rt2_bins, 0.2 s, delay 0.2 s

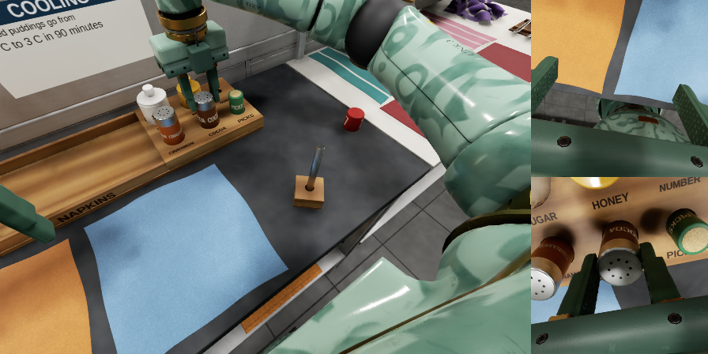R 593 -165 94, -1 0 -100, 1 -100 0, 39. L 388 138 181, 0 0 -100, 0 -100 0, 110. Base. Head -34 54. Camera 197 -41 386, 48 -33 -81, -57 -82 0

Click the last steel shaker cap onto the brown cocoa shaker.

0 128 128 132 128 128 128 252 128 128 128 128 128 128 0 128 128 128 128 128
